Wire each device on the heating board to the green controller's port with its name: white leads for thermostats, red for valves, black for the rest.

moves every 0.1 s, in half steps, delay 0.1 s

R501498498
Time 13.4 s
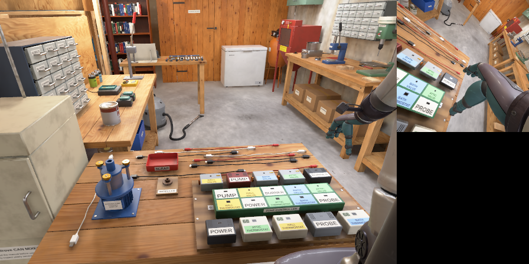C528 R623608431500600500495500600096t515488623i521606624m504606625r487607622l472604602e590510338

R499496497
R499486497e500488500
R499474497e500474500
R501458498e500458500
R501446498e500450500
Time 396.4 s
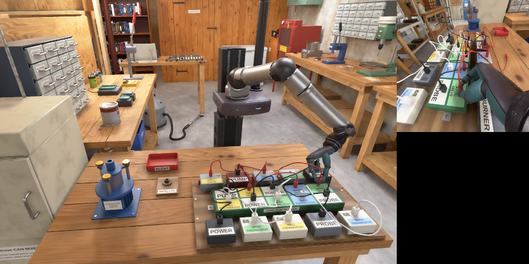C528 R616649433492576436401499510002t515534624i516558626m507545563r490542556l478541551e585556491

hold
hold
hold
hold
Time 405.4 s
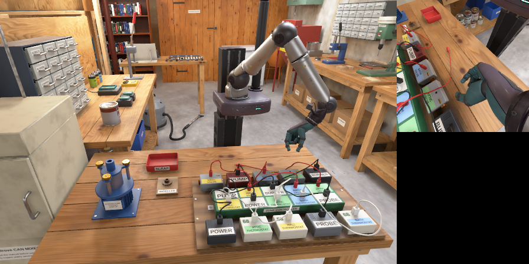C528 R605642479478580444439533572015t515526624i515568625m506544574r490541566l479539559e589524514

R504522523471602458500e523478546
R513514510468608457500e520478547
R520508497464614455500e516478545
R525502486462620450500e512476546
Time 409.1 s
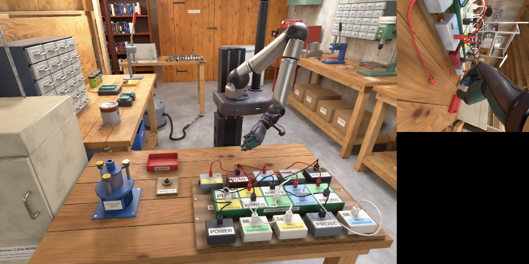C528 R550645485424564510487500401002t516534623i516559624m506544573r490540565l479539559e608525533

R497560503e536562474
R497542503e525544482
R497524501e513526490
hold
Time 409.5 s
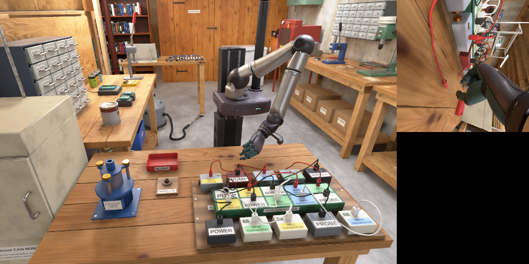C528 R550655485424564510487500401010t515529624i515565625m506544574r490540566l478539560e616537527

hold
hold
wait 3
R497520501
R498538499
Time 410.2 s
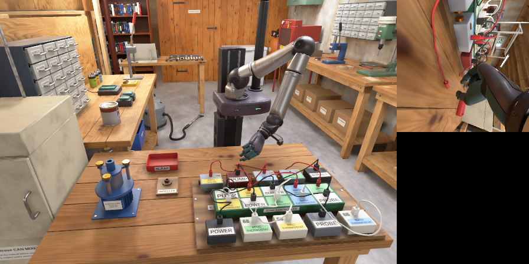C528 R550656485424564510487500401011t515529624i515565625m506544574r490540566l478539560e616539527

R498552499
R498552499
R497540501
R497526501499500497500
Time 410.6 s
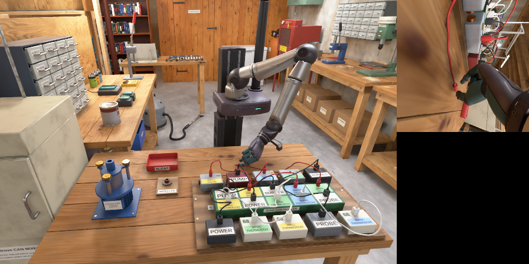C528 R550665484424564510487500401011t515529624i515565625m506544574r490540566l478539560e619547524

R499512502
hold
hold
R497500501
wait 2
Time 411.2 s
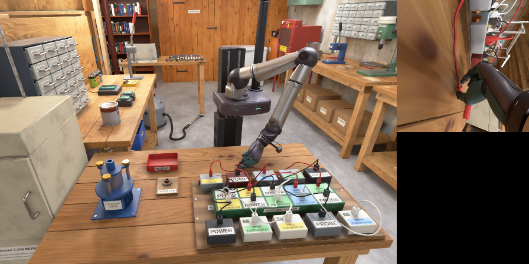C528 R550667484424565509487500401011t515529624i515565625m506544574r490540566l478539560e620550523

Rt500504500i500495500
hold
Ri500495500
Rt500503500i501495500
Rt500503500i501495500
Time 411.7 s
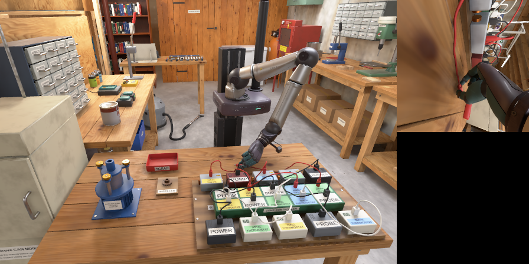C528 R550667484424565509487500401005t515532624i516560625m506544574r490540566l478539560e620550523

Rt500501500i500498500
Rt501504499i501495498m500500499r500500499l500500499
Rt501509497i501490496m500500497r500500497l501500497
Rt501514495i502486494
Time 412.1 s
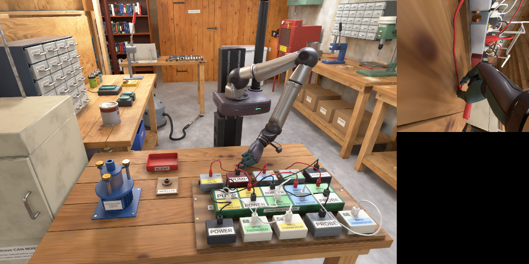C528 R550667484424565509487500401003t515532624i516558626m506544574r490540566l478539560e620550523

Ri502487495m500500497r500500497l501501497
Rt501514496m500500497r500500497l501501497
Rm500500497
Rm500500497r500500497l500500498
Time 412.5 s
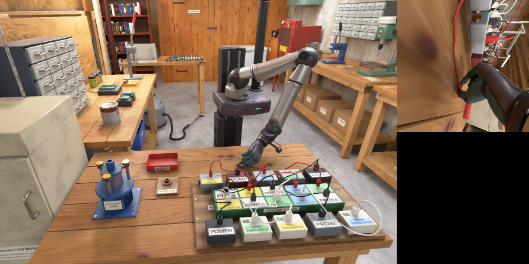C528 R550667484424565509487500401002t515533624i516557625m506544571r490540562l479540556e620550523

R497496501m500500497r500500497l500500498
R499484502
R500468500498500499500t501509497i501492497m500500497r500501497l500501498
R505446498493504491500t501506499i501495499m500500497e480438522
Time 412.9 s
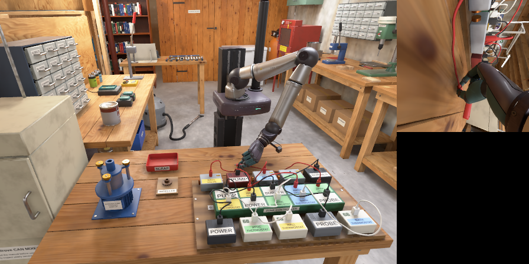C528 R550667484424565509487500401002t515533624i516557625m506544567r491540559l479540553e620549523

R514424491484512476500r499501499e461404534
R525404482475518460500r499502500e438376546
R533394477469524449500t501506498e417362557
R538386474466526445500e402362567
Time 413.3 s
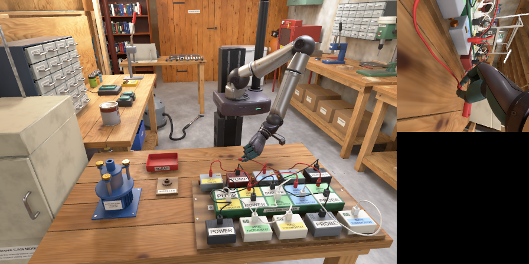C528 R553656483433573508482494402003t515533625i516558626m506544564r490541557l479541552e614535528

R540386475465526443500
R545390473463526442500
R549394468463526442500
R560408464462526444500
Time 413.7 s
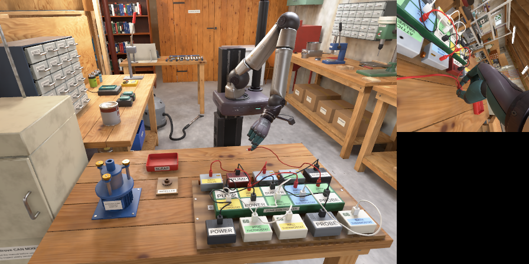C528 R561637478461592498463483408003t515533624i516557626m506544564r490543557l479541552e597513540

R571424457464526445500
R582450451465526443500
R591476446463526442500
R592506446463526442500e554528489
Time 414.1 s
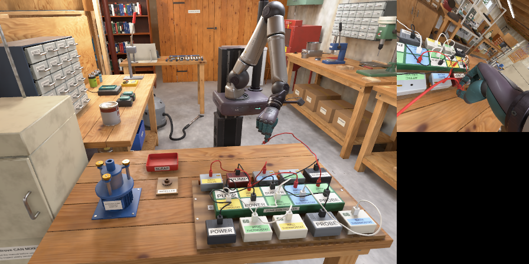C528 R574624470492598481443480420003t515533624i516557626m506544564r490543557l479541552e584504549

R587534451464526445500e584548473
R572558460466526445500t501507498m500500501l500500501
R550574471468524451500t501508498i501493498
R533582483473520455500t501509497i501492497m500500499r500500499l500501500
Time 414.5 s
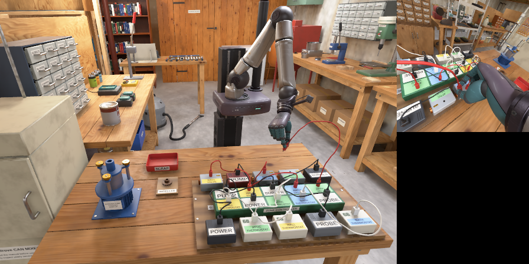C528 R590627460518590460426485434003t515533624i516557626m506544564r490543558l479541552e596510545

R518580492479514466500t501510497i501490496l500501499
R510570497486510475500t502512497i502489496m500501498
R502554501t501510497i501491497l500500499
R499536502t501506499i501495499
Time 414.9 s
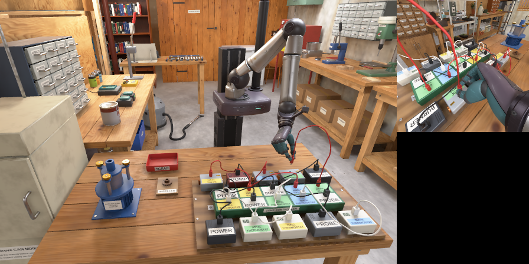C528 R595641457531578446418493443002t515533624i516557625m507545564r490543557l478542552e606523534

Rm500500501
R497506501m500499501l501500501
Ri501494498m500499502r500500501
R497500501
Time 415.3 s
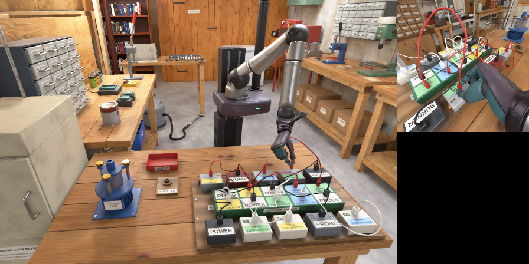C528 R596645457533576444417495444003t516533624i516558626m507545564r490543557l478541551e608527530

hold
hold
hold
hold
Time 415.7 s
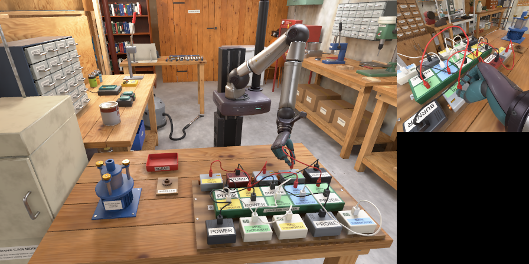C528 R596646457533577445417495444003t516533624i516558626m507544565r490543558l479541552e608527530

hold
hold
hold
hold
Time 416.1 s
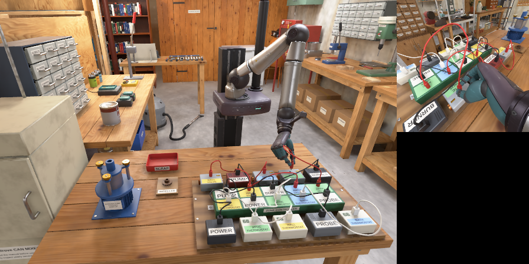C528 R596646457533577445417495444003t516533624i516558626m507544565r490543558l479541552e608527530

hold
hold
hold
R497502501501500503500
R497508501505500504500
